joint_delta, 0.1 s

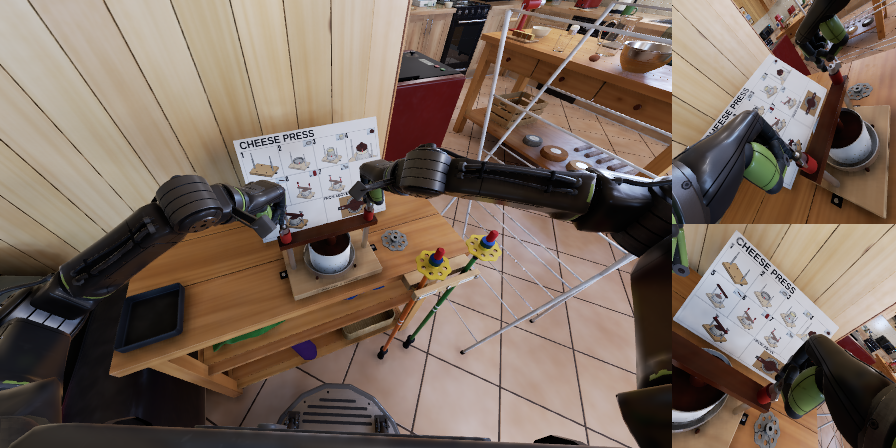R joints 89 38 -92 111 45 -60 63, 533 -56 204, 19 6 -98, 90 38 20, 0, tips 21 44 80, 18 45 124, 6 43 75, -10 40 66, -22 39 59. L joints 44 48 -41 130 42 -78 38, 459 141 200, 20 -9 -98, -89 39 -21, 0, tips 21 -44 81, 18 -43 122, 6 -44 75, -10 -40 66, -22 -39 60. Torso joints 436. Base. Head 2 49. Camera 101 5 602, 66 2 -75, 3 -100 0

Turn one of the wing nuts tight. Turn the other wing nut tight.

R503533496518504511491500t500500500i499504501m500500500r500500501l500500500 L508471483511474473520501t500500500i499496502m500500500r500500500l500500501 B500500500 E499500
